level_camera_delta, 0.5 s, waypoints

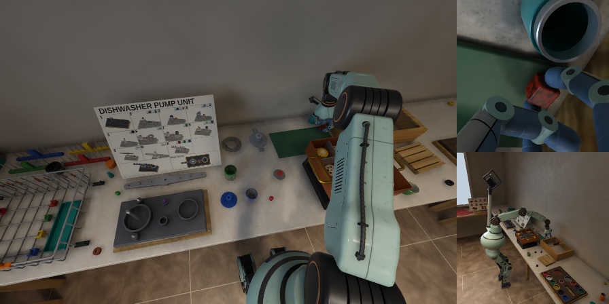R 466 646 610, 20 98 -1, 98 -20 -1, 32, tips 0 29 102, 19 11 148, -19 11 148. Base. Head -10 55. Camera 674, 0 82 57, 100 0 0

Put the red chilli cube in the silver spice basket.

R500478500500499500497t500500500i497499500m503499500 E501500
